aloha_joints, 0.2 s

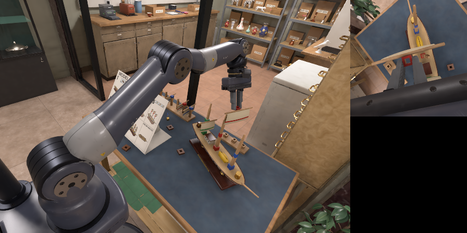R joints 4 65 23 -23 99 -73, 677 -129 1087, -16 -37 -91, -92 40 0, 17. Torso joints 576. Base. Camera 29 -348 1506, 60 50 -62, 68 -73 8
[0.072, 1.133, 0.410, -0.398, 1.732, -1.272, 0.16, 0.576, 0.000, 0.000, 0.000]

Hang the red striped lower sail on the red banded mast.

[0.068, 1.106, 0.464, -0.396, 1.708, -1.258, 0.00, 0.576, 0.000, 0.000, 0.000]
